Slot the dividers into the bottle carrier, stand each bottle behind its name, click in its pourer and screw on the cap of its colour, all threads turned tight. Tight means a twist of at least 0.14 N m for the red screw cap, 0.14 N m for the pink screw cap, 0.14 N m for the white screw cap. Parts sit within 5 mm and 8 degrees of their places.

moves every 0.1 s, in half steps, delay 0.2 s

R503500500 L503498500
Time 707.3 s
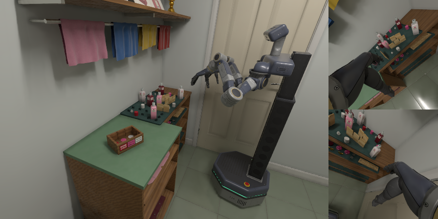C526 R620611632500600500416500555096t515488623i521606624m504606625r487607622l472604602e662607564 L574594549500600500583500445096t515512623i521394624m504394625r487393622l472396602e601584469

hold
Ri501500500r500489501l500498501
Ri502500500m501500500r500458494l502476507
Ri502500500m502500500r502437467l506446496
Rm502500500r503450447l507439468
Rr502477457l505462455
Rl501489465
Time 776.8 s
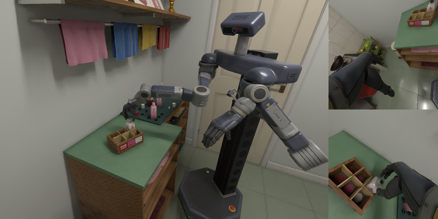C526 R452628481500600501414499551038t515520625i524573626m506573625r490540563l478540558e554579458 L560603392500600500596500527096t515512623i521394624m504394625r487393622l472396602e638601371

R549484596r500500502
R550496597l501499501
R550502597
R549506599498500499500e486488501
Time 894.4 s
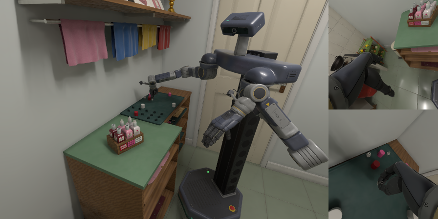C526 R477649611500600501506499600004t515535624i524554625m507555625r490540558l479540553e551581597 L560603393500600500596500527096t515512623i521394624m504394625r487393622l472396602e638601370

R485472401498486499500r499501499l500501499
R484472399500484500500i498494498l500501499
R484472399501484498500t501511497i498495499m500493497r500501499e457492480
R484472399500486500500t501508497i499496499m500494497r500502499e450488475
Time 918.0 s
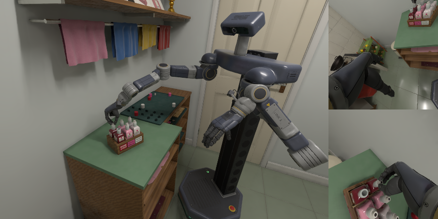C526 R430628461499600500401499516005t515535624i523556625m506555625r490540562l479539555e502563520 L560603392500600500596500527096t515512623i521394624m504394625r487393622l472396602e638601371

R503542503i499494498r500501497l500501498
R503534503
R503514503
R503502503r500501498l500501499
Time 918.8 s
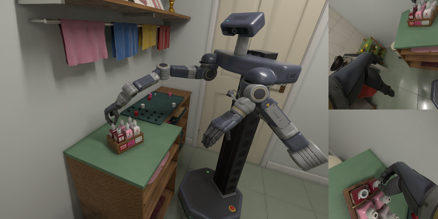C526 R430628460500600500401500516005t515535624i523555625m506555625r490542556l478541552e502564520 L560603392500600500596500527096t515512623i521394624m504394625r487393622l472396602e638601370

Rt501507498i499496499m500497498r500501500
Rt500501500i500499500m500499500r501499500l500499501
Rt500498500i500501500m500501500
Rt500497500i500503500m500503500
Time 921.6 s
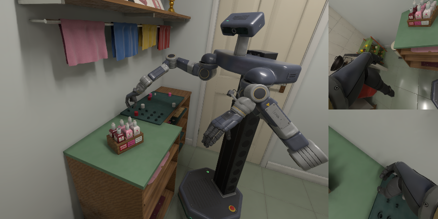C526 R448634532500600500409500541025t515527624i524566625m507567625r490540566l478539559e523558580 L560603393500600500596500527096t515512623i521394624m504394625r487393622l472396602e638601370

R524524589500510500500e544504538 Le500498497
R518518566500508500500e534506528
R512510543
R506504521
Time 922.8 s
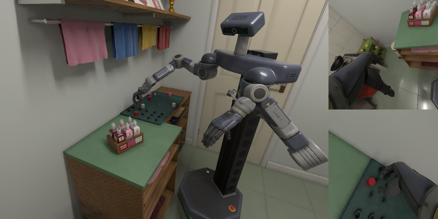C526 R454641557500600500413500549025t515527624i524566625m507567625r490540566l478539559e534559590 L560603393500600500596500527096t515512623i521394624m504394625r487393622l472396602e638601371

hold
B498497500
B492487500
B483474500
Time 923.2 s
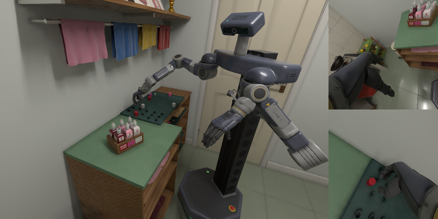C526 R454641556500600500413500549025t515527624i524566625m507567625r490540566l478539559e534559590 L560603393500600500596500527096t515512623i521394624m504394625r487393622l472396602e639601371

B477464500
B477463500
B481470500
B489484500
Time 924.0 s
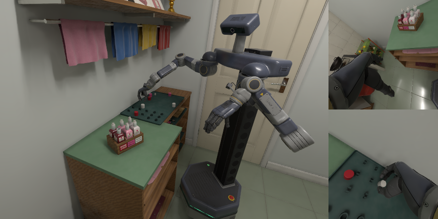C526 R460641577500600500413500549025t515527624i524566625m507567625r490540566l478539559e540559610 L567602414500600499596500527096t515512623i521394624m504394625r487393622l472396602e645601392

R506502512
hold
hold
hold
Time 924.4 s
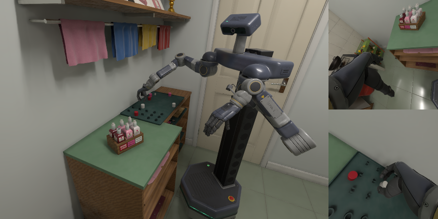C526 R460641577500600500413500549025t515527624i524566625m507567625r490540566l478539559e540559610 L566602413500600500596500527096t515512623i521394624m504394625r487393622l472396602e645601391

hold
R503498503
R508500522500502500500
R512502543500504500500
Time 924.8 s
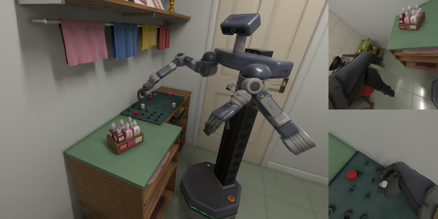C526 R460641577500600500413500549025t515527624i524566625m507567625r490540566l478539559e540559610 L566603413500600500596500527096t515512623i521394624m504394625r487393622l472396602e645601391

R518506566500508500500
R525508587500510500500e544496525
R526510598500510500500e547496525
R526508598500510500500e546500522
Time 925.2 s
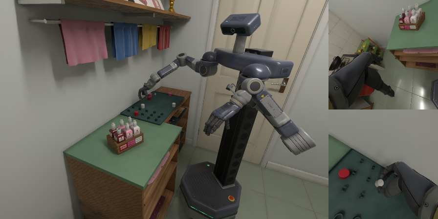C526 R463642588501600500415500553025t515527624i524566625m507567625r490540566l478539559e548559615 L566603413500600500596500527096t515512623i521394624m504394625r487393622l472396602e645601391

R526508598500510500500e548502521
R526508598502510501500e543502517
R526508598502510501500e540502514
R527508597500512500500e532504511
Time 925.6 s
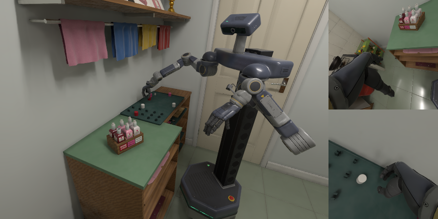C526 R468644610501600500419501559025t515527624i524566625m507567625r490540566l478539559e558559619 L566602413500600500596500527096t515512623i521394624m504394625r487393622l472396602e645601391

R526508598500512500500e529502508
R526508598500510500500e525510507
R526508598502510501500e523510506
R526508598502510501500e519516505
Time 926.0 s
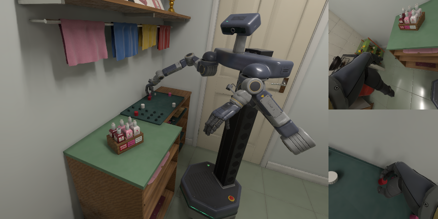C526 R473647632501600500424500565025t515527624i524566625m507567625r490540566l478539559e565561621 L566603413500600500596500527096t515512623i521394624m504394625r487393622l472396602e645601391

R526510595500510500500e513520503
R526510595500512500500e510520500
R526512595502510501500e503526500
R524514591502510501500
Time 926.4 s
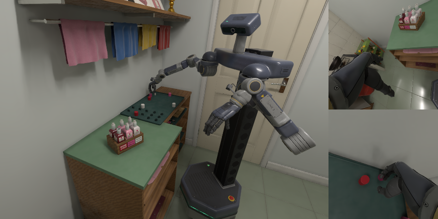C526 R479649653501600500430501571025t515527624i524566625m507567625r490540566l478539559e568565622 L566602413500600500596500527096t515512623i521394624m504394625r487393622l472396602e645601391

R519516569500508500500
R513518544500504500500
R508510522502502501500
hold
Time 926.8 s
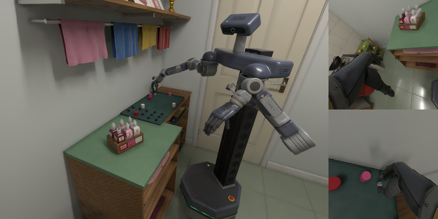C526 R483653671500600499435501576025t515527624i524566625m507567625r490540566l478539559e566572621 L566602413500600500596500527096t515512623i521394624m504394625r487393622l472396602e645601391

hold
hold
hold
hold
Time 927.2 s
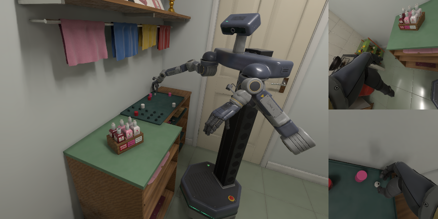C526 R483654673500600500435500576025t515527624i524566625m507567625r490540566l478539559e566573621 L566602413500600500596500527096t515512623i521394624m504394625r487393622l472396602e645601391

R502510501
R502522501
R503528500
R502526501
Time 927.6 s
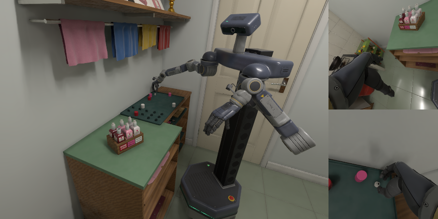C526 R484657673500600500435500576025t515527624i524566625m507567625r490540566l478539559e566575621 L566602413500600500596500527096t515512623i521394624m504394625r487393622l472396602e645601391

R500516500
hold
hold
hold
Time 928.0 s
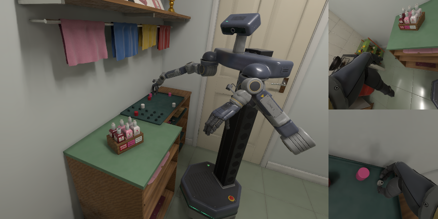C526 R483661673500600500435500576025t515527624i524566625m507567625r490540566l478539559e565578620 L566602413500600500596500527096t515512623i521394624m504394625r487393622l472396602e645601391

hold
Rt500504500i500496500m500496500
Rm500495500
Rt500504500i500495500m500495500
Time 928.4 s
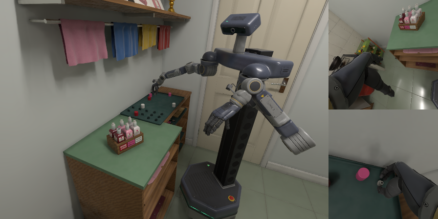C526 R483660673500600500435500576025t515527624i524566625m507567625r490540566l478539559e565578620 L566602413500600500596500527096t515512623i521394624m504394625r487393622l472396602e645601391

Rt500504500i500495500m500495500
Rt500504500i500495500m500495500
Rt500504500i500495500m500495500
Rt500504500i500495500m500494500
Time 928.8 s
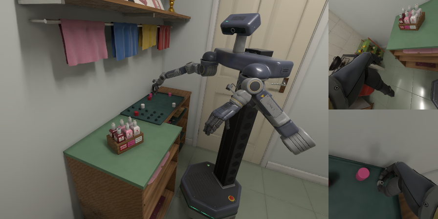C526 R483660673500600500435500576013t515532624i524560625m507560625r490540566l478539559e565578620 L566602413500600500596500527096t515512623i521394624m504394625r487393622l472396602e645601391

Rt500499500i500495500m500499499
Ri500495500
Rt500504499i500499499m499496498
Rt501511497i499498498m499494498r500500499l500500499
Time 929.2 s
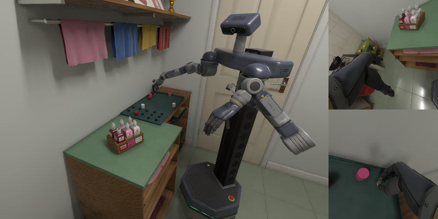C526 R483660673500600500435500576008t515532625i524555626m507557626r490540566l478539559e565578620 L566602413500600500596500527096t515512623i521394624m504394625r487393622l472396602e645601391

Rt501512497i499499499r500500497l501500497
R503494497t501508498
R502478494t501508498i499496499m500496499r500500497
R500458487t501509497i499494498m500495498r500500497l501500498e511464509
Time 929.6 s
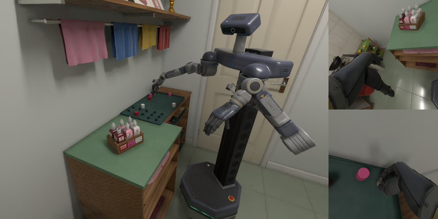C526 R483660673500600500435500576004t515535624i524555625m506555625r490540564l479539558e565578620 L566602413500600500596500527096t515512623i521394624m504394625r487393622l472396602e645601391

R495444462500498500500l500500498e514448511
R490444433500494500500t501510497m500494498r500500497l500500498e518440509
R489454414500492500500l500500498e515446507
R487468405500492500500t501512496m499494497r500501497l500501498e506456502
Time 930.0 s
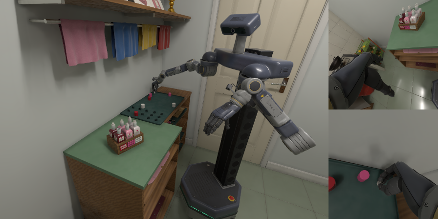C526 R482652667500600500434500575004t515535624i524554625m506555625r490540561l479539555e568567622 L566602413500600499596500527096t515512623i521394624m504394625r487393622l472396602e644601391

R484482402500494500500t501513496i498494498m499493497l500501498e498468499
R482490401500494503500t501514495i498493497m499493496l500501498e490474497
R484492399500492503500r499501498
R485492401500492500500t501514496l500501499
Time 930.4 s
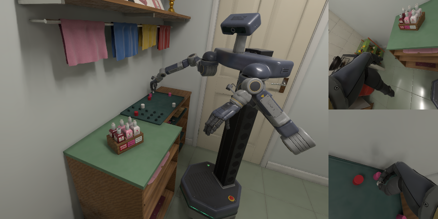C526 R479646646499600501430499571004t515536624i524554625m506554625r490541558l479540552e568559622 L566603413500600500596500527096t515512623i521394624m504394625r487393622l472396602e645601391

R485494398500492500500e477494494
R484494399502492501500r500502499e472498493
R485494401502492501500e466502491
R485494401499492502500e465504490
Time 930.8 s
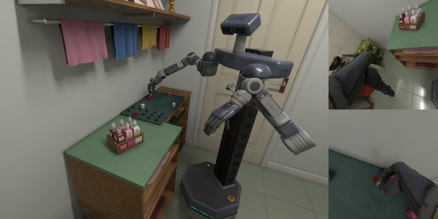C526 R475645624498600502426498567003t515536624i524554625m506554625r490542556l478541551e564558621 L566603413500600500596500527096t515512623i521394624m504394625r487393622l472396602e644601391

R485494401499492502500e462504487
R485492401502494501500e454506484
R484492399502494501500e449506480
R484494399500492500500e445508476 Le502500504
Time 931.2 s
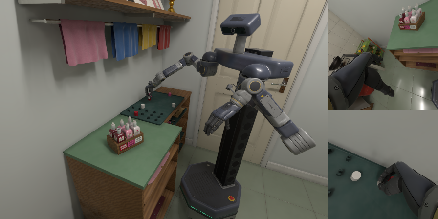C526 R471643602497600502422496563003t515536624i524554625m506554625r490543556l478542551e555559618 L566603413500600500596500527096t515512623i521394624m504394625r487393622l472396602e644601390

R484496402500492500500e443506472
R484494408500492500500t500513495
R489496427500494500500
R493496448
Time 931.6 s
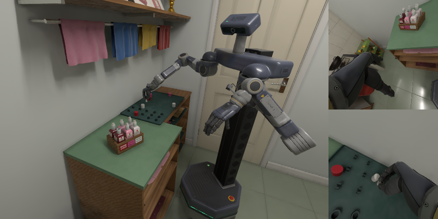C526 R467642580497600503419496558003t515536624i524554625m506554625r490543556l478542551e543560612 L566602413500600500596500527096t515512623i521394624m504394625r487393622l472396602e645601392

R499498473499498502500
hold
hold
R502498501
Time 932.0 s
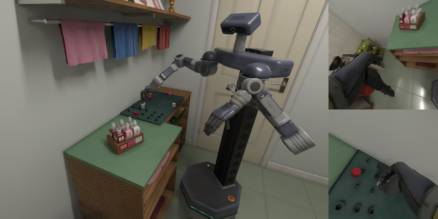C526 R466642571496600503417495556003t515536624i523554625m506554625r490543556l478542551e539562609 L566603413500600500596500527096t515512623i521394624m504394625r487393622l472396602e645601392

hold
B502504500
B509514499
B518527497
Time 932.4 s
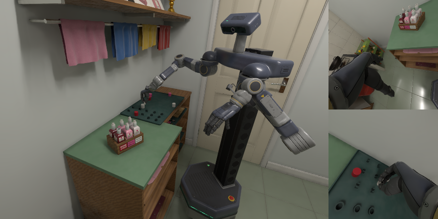C526 R466642571496600502417495556003t515536624i523554625m506554625r490543556l478542551e539562609 L566602413500600500596500527096t515512623i521394624m504394625r487393622l472396602e645601391

B523535496
R497498487 B523536497
B519529498
B511516498
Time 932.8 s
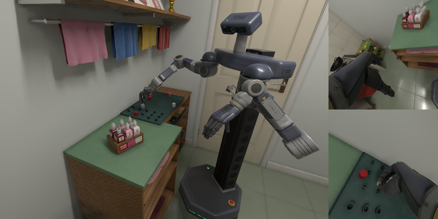C526 R462642558496600502418495557003t515536624i523554625m506554625r490543556l478542551e535562594 L561603400500600500596500526096t515512623i521394624m504394625r487393622l472396602e639601376

hold
hold
hold
hold
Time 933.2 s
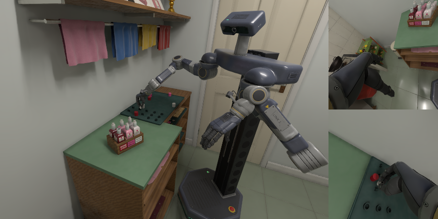C526 R460642552496600503418495557003t515536624i523554625m506554625r490543556l478542551e534562590 L559603393500600500597500526096t515512623i521394624m504394625r487393622l472396602e637601371

hold
hold
hold
hold
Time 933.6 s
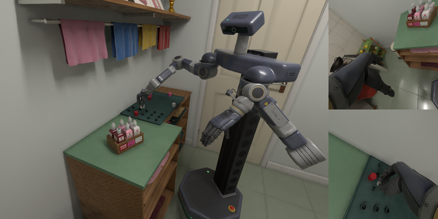C526 R460642552496600502418495557003t515536624i523554625m506554625r490543556l478542551e534562590 L558603393500600500597500526096t515512623i521394624m504394625r487393622l472396602e637601371

hold
R501496498
R498484483t499513496m500493496
R495470468500498500500
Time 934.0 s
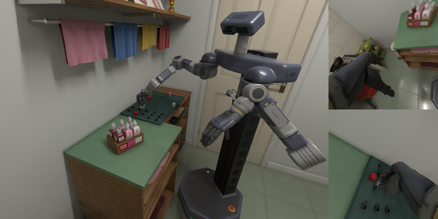C526 R460642553496600502418495557003t515536624i523554625m506554625r490543556l478542551e534562590 L559602393500600500597500526096t515512623i521394624m504394625r487393622l472396602e637601371

R491462441500494500500
R487460417500492500500e451484458
R483462404500492500500e442484445
R482464401500494500500e442492441
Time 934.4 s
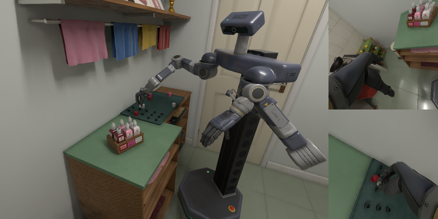C526 R458634540496600502416495554004t514535624i523554625m506554624r490543556l478542551e527559585 L559602393500600500597500526096t515512623i521394624m504394625r487393622l472396602e637601371

R484468402500494500500e447494439
R484468402500492500500e450492434
R482468401500492500500e454492432
R482470401499492502500e457498426
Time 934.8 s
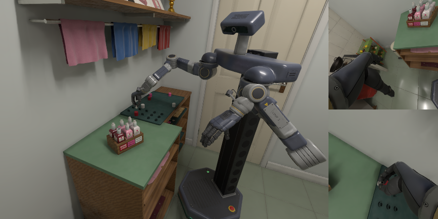C526 R454628521496600502414496550004t514535624i523554625m506554624r490543556l478542551e516557571 L559603393500600500597500526096t515512623i521394624m504394625r487393622l472396602e637601371

R482470401499492502500e460496422
R484470402500492500500e466496421
R484468402500492500500e472496421
R483468404499492502500e475496416
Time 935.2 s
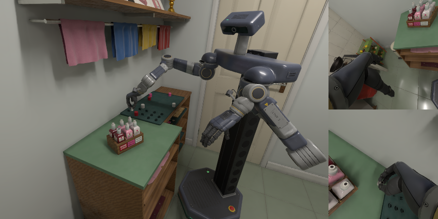C526 R449621496496600502410496544004t514535624i523554625m506554624r490543556l478542551e507556554 L559603393500600500597500526096t515512623i521394624m504394625r487393622l472396602e637601371

R483470404499492502500e481496412
R484472402500492500500e486500409
R482480401500492500500e491504403
R482490401499492502500t501513496i499494498e498506403
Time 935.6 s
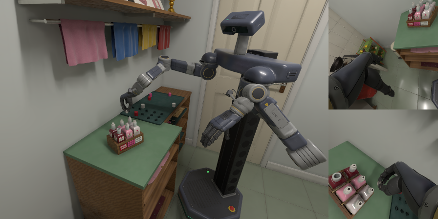C526 R445614474496600502408496539004t514535624i523554625m506554624r490543556l478542551e503555535 L559603393500600500597500526096t515512623i521394624m504394625r487393622l472396602e637601371

R484514408499494502500e504518403
R487536420499494502500
R491546451
R495546481
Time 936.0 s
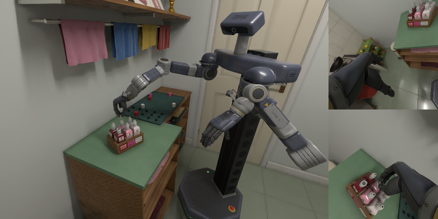C526 R442616455496600502406496535003t515535624i524554625m506554624r490543556l478542551e504559515 L559603393500600500597500526096t515512623i521394624m504394625r487393622l472396602e637601371

R498528499
R502508504
hold
hold
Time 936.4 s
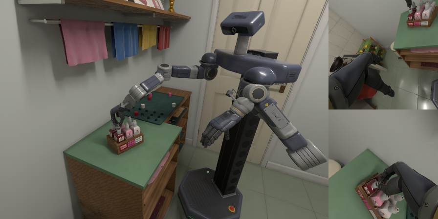C526 R441623450496600501406496534003t515535624i524554625m506554624r490543556l478542551e504563511 L559603393500600500597500526096t515512623i521394624m504394625r487393622l472396602e637601371

hold
hold
hold
R502498504
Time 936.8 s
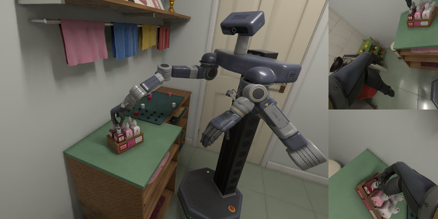C526 R441623450495600501406495534003t515535624i524554625m506554624r490543556l478542551e504563511 L559603393500600500597500526096t515512623i521394624m504394625r487393622l472396602e637601371

hold
hold
hold
R502502501502500501500
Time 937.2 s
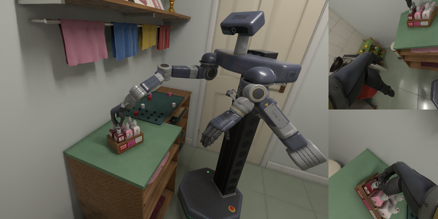C526 R441623450495600501406495534003t515535624i524554625m506554624r490543556l478542551e504563511 L559603393500600500597500526096t515512623i521394624m504394625r487393622l472396602e637601371

R502506501
R502508501502500501500
R500510503
R500518503
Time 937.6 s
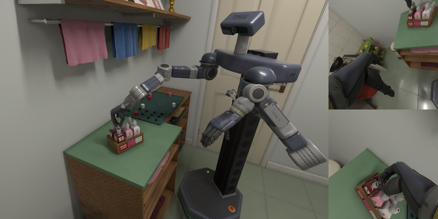C526 R441625450495600502406494534003t515535624i524554625m506554624r490543556l478542551e504564510 L559603393500600500597500526096t515512623i521394624m504394625r487393622l472396602e637601371

R502522504
R503528503
R502534504
R502542504
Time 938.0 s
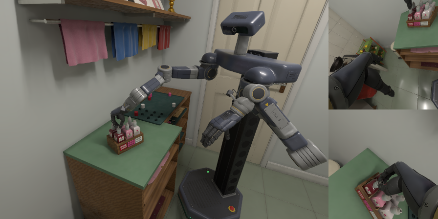C526 R441627450494600502406494534003t515535624i524553625m506554624r490543556l478542551e505565510 L559602393500600500597500526096t515512623i521394624m504394625r487393622l472396602e637601371

R503544503t502514495m500494498e504514495
R503550503
R502548504
R502526504
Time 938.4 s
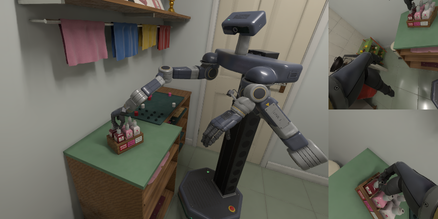C526 R441628450493600502406492534003t515536624i524554625m506554623r490543556l478542551e505566509 L560602393500600500597500526096t515512623i521394624m504394625r487393622l472396602e637601371

R502504504
R502498501
hold
hold
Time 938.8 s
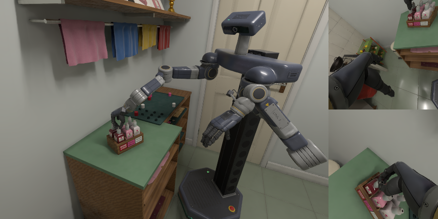C526 R440628450495600502406494534003t515535624i524554625m507554624r490543556l478542551e505565510 L558603393500600500597500526096t515512623i521394624m504394625r487393622l472396602e637601371

R505500504
hold
Rt501511497i499495498m499495498
Rt500504499i499498499m500498499
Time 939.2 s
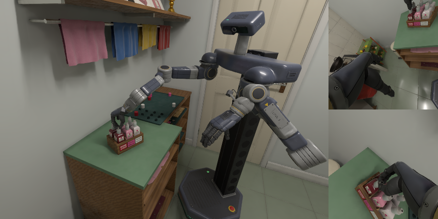C526 R441628450495600502406494534003t515536624i524554625m507554624r490543556l478542551e505565510 L559603393500600500597500526096t515512623i521394624m504394625r487393622l472396602e637601371

Rt500499500i500501500m500501500
Rt500498500i500502500m500502500
Rt500497500i500503500m500503500
Rt500496500i500504500m500504500
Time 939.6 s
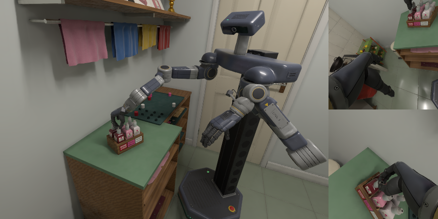C526 R441628450495600502406494534006t515534624i524555625m506555624r490543556l478542551e505565510 L559603393500600500597500526096t515512623i521394624m504394625r487393622l472396602e637601371

Rt500487500i500516500m500516501r500498504l500499501
Rt500485500i500518500m500523500l501498505
Rt500490500i500514500m500520500r500498507l500499504
Rm500507500r500500504l500499503
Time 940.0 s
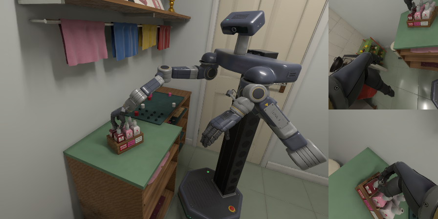C526 R441628450495600502406494534025t515526624i524565625m506565625r490542558l478541552e505565510 L559603393500600500597500526096t515512623i521394624m504394625r487393622l472396602e637601371

Rm500498501r500500502l500500502
Ri499500500r500500502
R502494504l501500502
R502476510r500500502
